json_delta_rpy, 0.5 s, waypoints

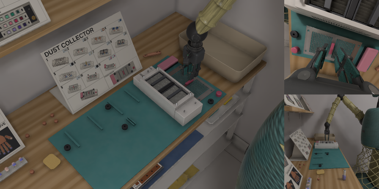R 633 -293 82, 0 1 -100, 100 -10 0, 29. Base. Camera 83 604 1124, 45 -47 -76, -73 -69 0

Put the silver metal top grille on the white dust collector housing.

{"arm": {"position": {"x": 1.7, "y": -2.8, "z": -55.4}, "rotation": {"roll": -0.4, "pitch": -0.2, "yaw": 0.0}}}
